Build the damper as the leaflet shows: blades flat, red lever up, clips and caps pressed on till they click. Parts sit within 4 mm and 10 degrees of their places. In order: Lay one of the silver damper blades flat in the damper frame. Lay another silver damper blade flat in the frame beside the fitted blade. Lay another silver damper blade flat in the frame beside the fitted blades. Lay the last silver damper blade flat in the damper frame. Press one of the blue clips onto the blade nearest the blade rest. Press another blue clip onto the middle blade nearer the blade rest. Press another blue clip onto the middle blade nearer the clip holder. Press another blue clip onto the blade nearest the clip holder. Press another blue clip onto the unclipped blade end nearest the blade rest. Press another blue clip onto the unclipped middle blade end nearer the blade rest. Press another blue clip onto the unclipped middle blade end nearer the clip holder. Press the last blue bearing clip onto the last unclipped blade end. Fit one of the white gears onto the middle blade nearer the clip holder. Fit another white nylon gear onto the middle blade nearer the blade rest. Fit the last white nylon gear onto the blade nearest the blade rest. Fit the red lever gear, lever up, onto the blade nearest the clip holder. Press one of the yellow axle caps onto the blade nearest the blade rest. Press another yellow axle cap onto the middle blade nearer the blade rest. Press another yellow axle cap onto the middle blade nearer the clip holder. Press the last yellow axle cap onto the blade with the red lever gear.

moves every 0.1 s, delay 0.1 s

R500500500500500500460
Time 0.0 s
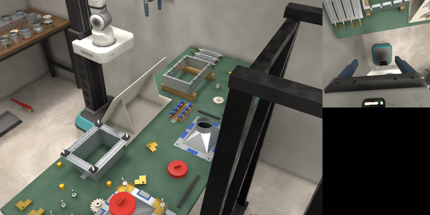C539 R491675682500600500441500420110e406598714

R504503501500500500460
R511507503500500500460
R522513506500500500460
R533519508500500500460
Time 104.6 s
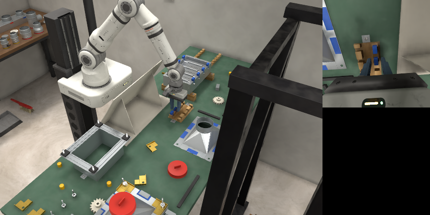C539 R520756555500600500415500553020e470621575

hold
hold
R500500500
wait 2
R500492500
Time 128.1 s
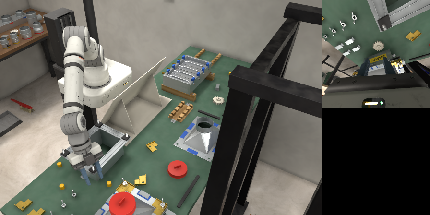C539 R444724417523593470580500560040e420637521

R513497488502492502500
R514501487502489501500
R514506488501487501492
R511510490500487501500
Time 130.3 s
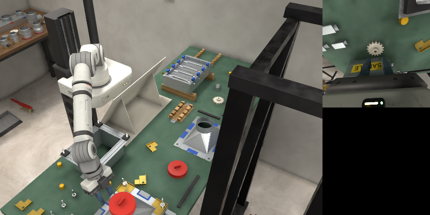C539 R453748411527594479561500579032e424659508

R500511500
R500507500
R500504500
hold
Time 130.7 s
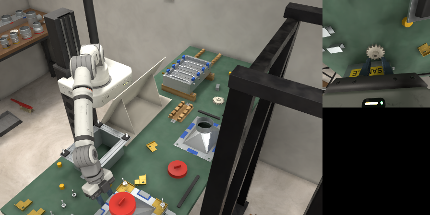C539 R453752411527594479561500579032e424661508

hold
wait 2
R500506500
R499512500
R499515500
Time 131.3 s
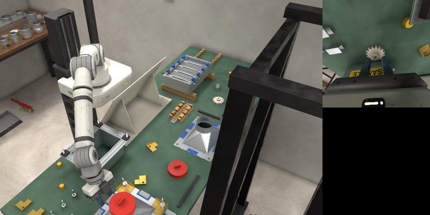C539 R453755411527594479561500579032e425662507

R499513499
R500508500
hold
hold
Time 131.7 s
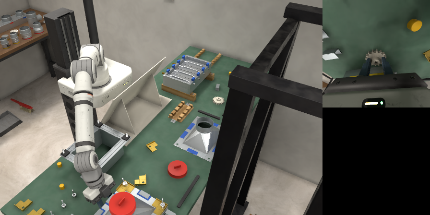C539 R453758410527594479561500579032e425664506

R500499500500500500468
hold
hold
hold
hold
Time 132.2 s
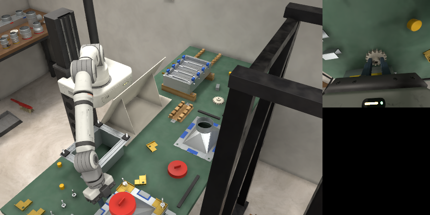C539 R453758410527594479562500579023e425664506

hold
R499500501
R496499503
R493499505
R491499506
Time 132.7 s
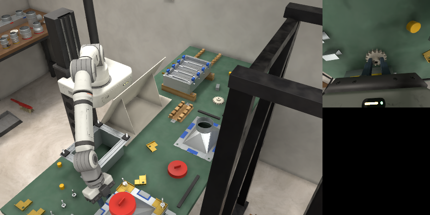C539 R452758411527594479561500579022e424663507

R492499505
R495499503
hold
hold
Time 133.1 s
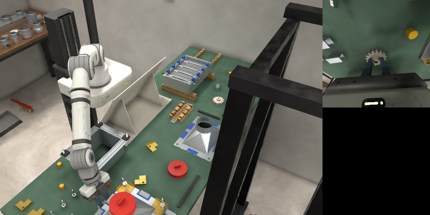C539 R449758413527594479562500579022e423661507

hold
R499492500
R499485500
R500477500
R500472500
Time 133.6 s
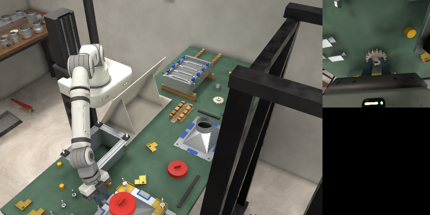C539 R449754413527594479562500579022e422658509

R500469500
R500469500
R500470500
R500470500
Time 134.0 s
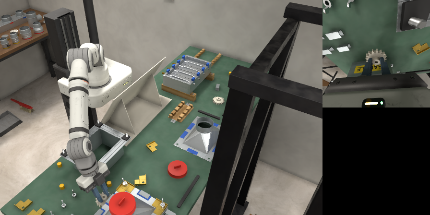C539 R449743413527594479562500579022e422653511

R500470500
R500471500
R500476500
R500482501
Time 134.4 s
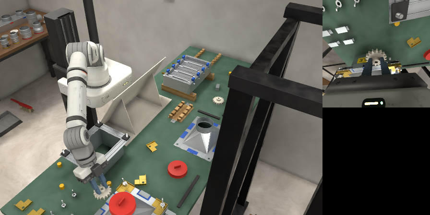C539 R449729413527594479562500579022e422647514

R500483500
R500479501
R502468506500499500500
R505457513500497500500
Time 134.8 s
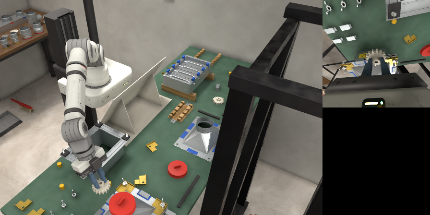C539 R449720413527594479561500579022e422643516

R510453522499495501500
R515455529499493501500
R519460535498491501500
R521465539497489501500
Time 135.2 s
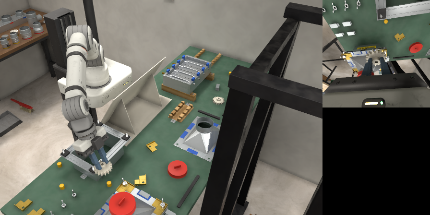C539 R454701423528594480555502584022e423629528

R524469542496488501500
R527473543495487501500
R528476543494486501500
R529478543493485501500
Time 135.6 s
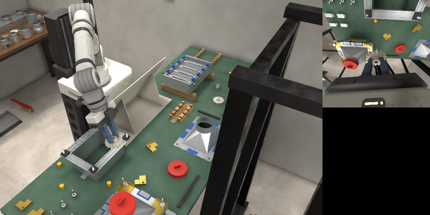C539 R464688442530593478538509592022e425615546

R531480543491485500500
R532481542490484500500
R532482541490484500500
R533483540490484500500
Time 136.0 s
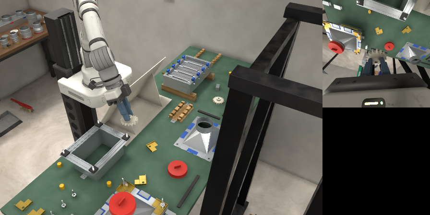C539 R477680460535589473516523596022e425606563

R533485540489484500500
R533485539489485500500
R533486538489485499500
R533486537489484499500
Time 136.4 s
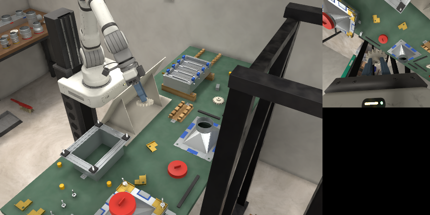C539 R489674476541585468497537593022e424602575

R534486538488484499500
R534486538488485498500
R534487539488485498500
R533487539489485498500
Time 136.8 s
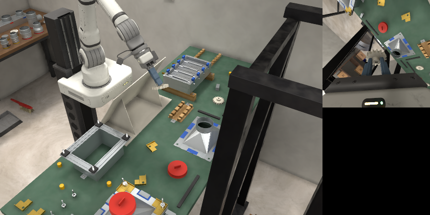C539 R504668492551578464477553582022e421600586

R533487540489485498500
R533487542488484497500
R533487544488484497500
R532488545489485497500
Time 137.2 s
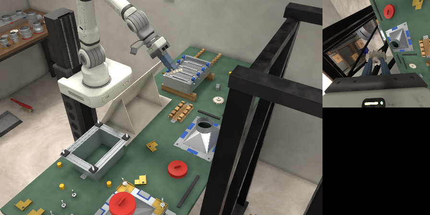C539 R519662512563568464461569561022e416598596

R532488547489485496500
R531489549489485496500
R529490551489485496500
R525491548490486496500
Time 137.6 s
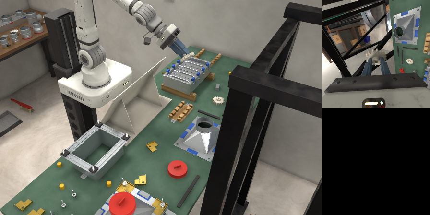C539 R532657533574559468454580539022e412598599

R515495530494491497500
R506498511
hold
hold
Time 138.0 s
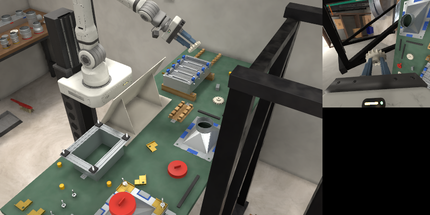C539 R537656544580554472453584528022e411598600

R509497522496495498500
R518495545492489496500
R521496556490487496500
R520498557490487496500
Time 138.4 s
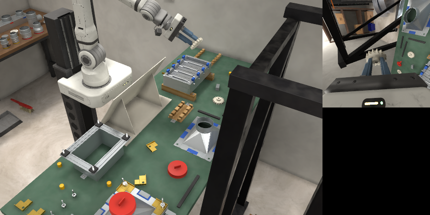C539 R542655556584549476454587517022e409598600

R517499557490488496500
R514501558491488496500
R511505559491489496500
R508509559491490497500
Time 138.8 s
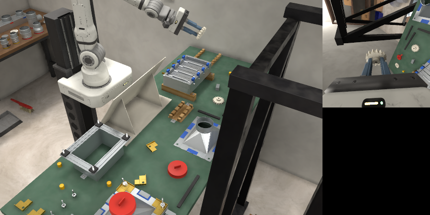C539 R548655580590540485459591496022e409598600

R504514558491491498500
R500519555491492500500
R496524551491493501500
R492529548491494502500
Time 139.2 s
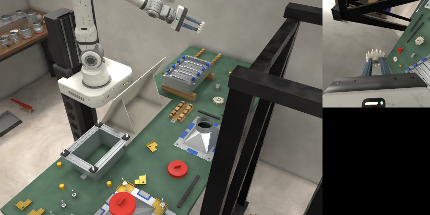C539 R549662604592537491462590479022e413598600

R487534544491495503500
R484537539490496505500
R481541533489496506500
R478544529489497507500
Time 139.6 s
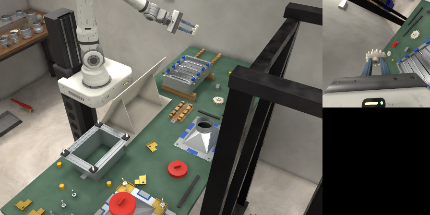C539 R543677622591540491459584463022e419599603

R474546524488498508500
R472546520487499509500
R470546516486499510500
R469546514485499510500
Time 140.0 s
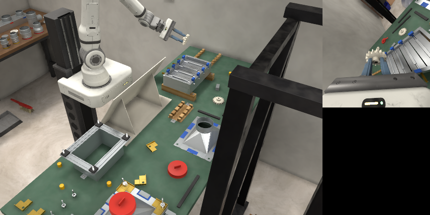C539 R531697631586548485452570447022e428600610

R469544511484499510500
R471541509483498509500
R473536507483498508500
R474533507483498508500
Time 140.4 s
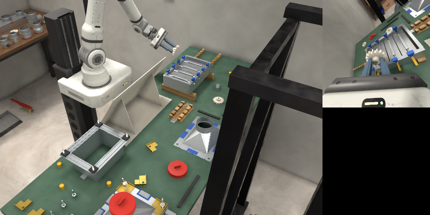C539 R519714635581554475446551433022e434603619

R476530506482498507500
R478527505482498506500
R480524504482498506500
R482522504482498505500
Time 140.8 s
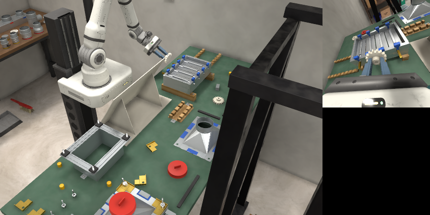C539 R508728638576553462444522420022e442611637

R484520504481498504500
R486518503481498504500
R488515502481499503500
R492514501482499502500
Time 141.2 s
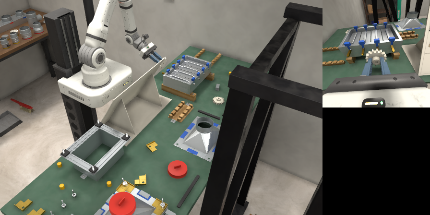C539 R501736639575544450446496416022e446621653

R499512499484499502500
R505509496487499502500
R510505493492499501500
R513502491
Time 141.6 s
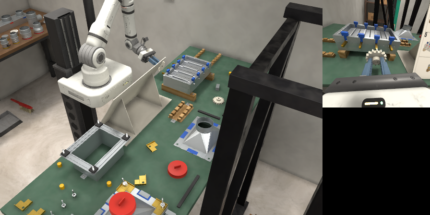C539 R501741638575534443448476418022e451629660

R511500492499500500500
R507499494
R503499498
hold
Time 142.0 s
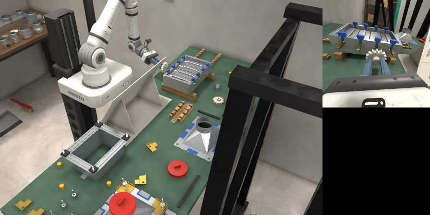C539 R505741635575533442448474418022e454630659

hold
R500500500
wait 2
R502498498
R504497496
R505497495
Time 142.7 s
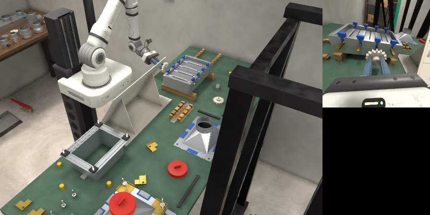C539 R506741635575533442448474418022e454629658

R506498495
R506499496
R506499496
R507500495
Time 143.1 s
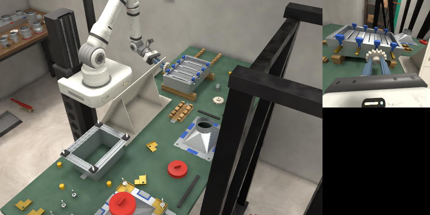C539 R508740633575533442448474418022e456629656

R509500493
R511500492
R512499492
R511499493
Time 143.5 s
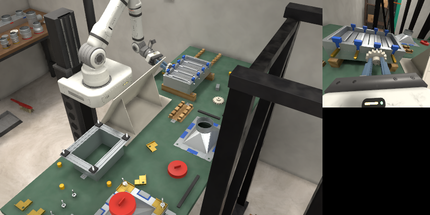C539 R512740630575533442448474418022e459629654

R509500494
R505500496
hold
hold
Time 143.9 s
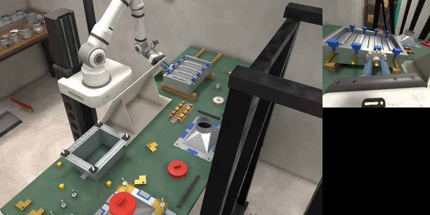C539 R515740628575533442448474418022e462629651

hold
R501500499500500500510
R501500499500500500508
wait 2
R498498502
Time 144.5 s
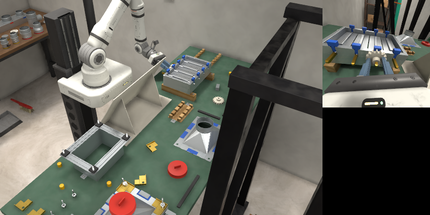C539 R516740628575533442448474418030e462629651

R492496507
R485493512501500500510
R480489515503501500500
R481487510506503499500
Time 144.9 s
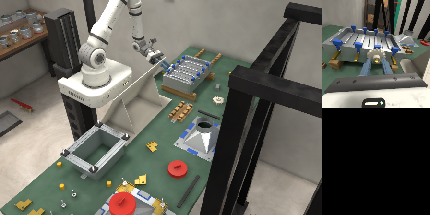C539 R510737632574534442448476418034e455625653

R486487502510504499500
R493488494514505499500
R500488489517506498500
R505488485517507497500
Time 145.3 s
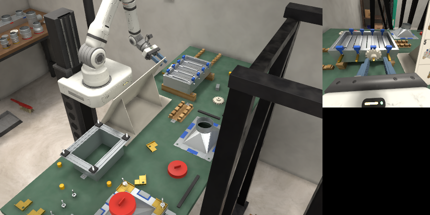C539 R506732632571542444443490419040e450619647

R509488484517507496500
R511487483517507496500
R512486482517507495500
R514485482516507494500
